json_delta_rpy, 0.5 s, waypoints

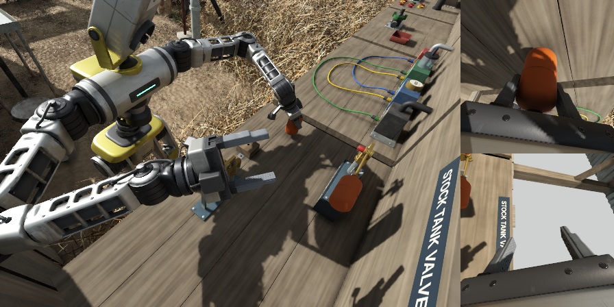R 559 -126 429, 74 62 27, -41 10 90, 79. L 501 437 82, 35 41 -84, -75 66 2, 57. Base. Camera 624 -383 731, -30 58 -76, 84 54 8

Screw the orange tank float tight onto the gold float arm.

{"right": {"position": {"x": -32.1, "y": 1.0, "z": -1.8}, "rotation": {"roll": -13.6, "pitch": -14.7, "yaw": 8.0}}, "left": {"position": {"x": -14.8, "y": -63.4, "z": 59.8}, "rotation": {"roll": -8.7, "pitch": 4.3, "yaw": 2.5}, "grip": 0.48}, "base": {"forward": -0.1, "left": 0.0, "turn_left": 0.0}}
